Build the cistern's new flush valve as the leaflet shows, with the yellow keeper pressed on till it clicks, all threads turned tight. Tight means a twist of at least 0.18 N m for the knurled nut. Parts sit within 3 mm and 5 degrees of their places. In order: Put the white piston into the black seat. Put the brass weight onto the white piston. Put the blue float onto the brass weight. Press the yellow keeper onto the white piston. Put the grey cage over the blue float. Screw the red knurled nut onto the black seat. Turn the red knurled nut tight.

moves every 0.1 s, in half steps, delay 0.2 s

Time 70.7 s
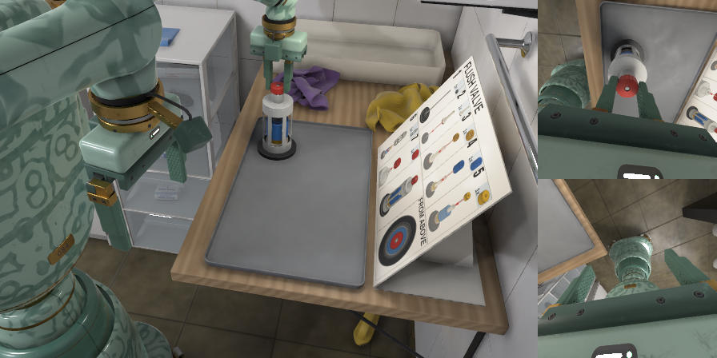C541 R466600345500600500463500407110e423546288 L505635478500600499594500467031e443585517

Re500498500 L500504500500516500490e500508500
L499508498500536500500
L499508498500568500500
L500508500500594500500
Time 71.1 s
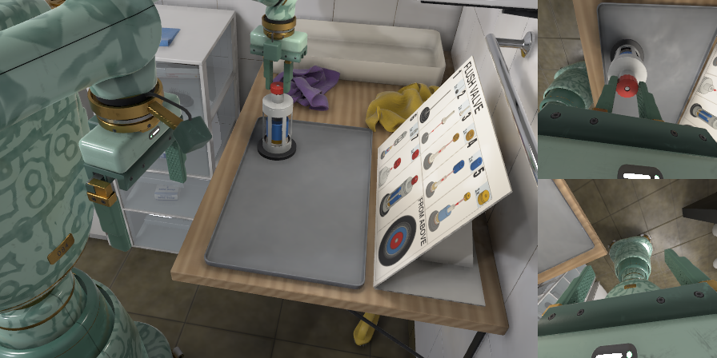C541 R466600345500600500463500407110e423546288 L505635478500600499591499459031e443585517

L500508500500606500500
L497508499502610499500
L497508499502610499500
L498508501500610500500
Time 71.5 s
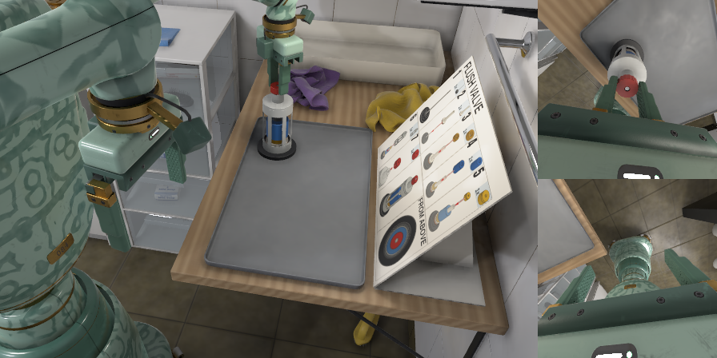C541 R466600345500600500463500407110e423546288 L505635478500600499545499411031e443585517

L498508501500610500500e499506503
L498508501500610500500e499508503
L498508501500610500500e499506503
L498508501499610498500e498502504
